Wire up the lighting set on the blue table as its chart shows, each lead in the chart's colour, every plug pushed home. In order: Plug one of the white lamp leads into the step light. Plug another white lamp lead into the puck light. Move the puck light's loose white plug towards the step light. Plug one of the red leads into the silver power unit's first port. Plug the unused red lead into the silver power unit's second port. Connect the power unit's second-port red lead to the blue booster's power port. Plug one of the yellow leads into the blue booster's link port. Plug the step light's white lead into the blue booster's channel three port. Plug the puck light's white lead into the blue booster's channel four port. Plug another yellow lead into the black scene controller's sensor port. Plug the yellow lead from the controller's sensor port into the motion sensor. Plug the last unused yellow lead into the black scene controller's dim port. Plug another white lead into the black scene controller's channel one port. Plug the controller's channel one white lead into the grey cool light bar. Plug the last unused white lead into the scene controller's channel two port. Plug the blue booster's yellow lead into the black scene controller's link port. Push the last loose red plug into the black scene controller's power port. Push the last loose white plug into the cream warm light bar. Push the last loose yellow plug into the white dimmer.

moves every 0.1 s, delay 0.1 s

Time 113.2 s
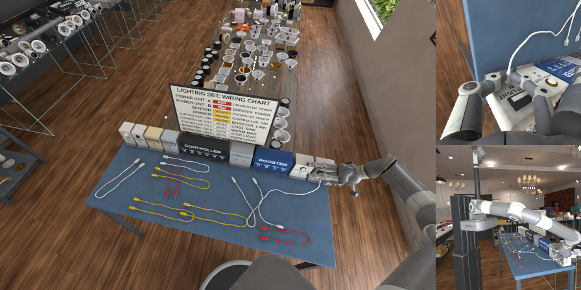C554 R635728361447583518418444516005t500485675i530626655m500513677r470626655e636628267 E548554

hold
hold
R500500500
R500500500500500501500t500517492m500475488
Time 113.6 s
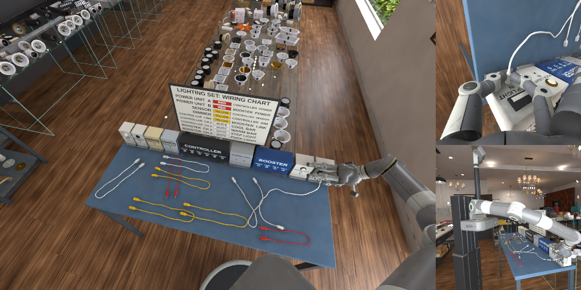C554 R635728361447583518418444516005t500485675i530626655m500513677r470626655e636628267 E548554

Rt500506498m500491497
R499500500t500499500m500501500
Rt500498500m500502500
Rt500497500m500503500
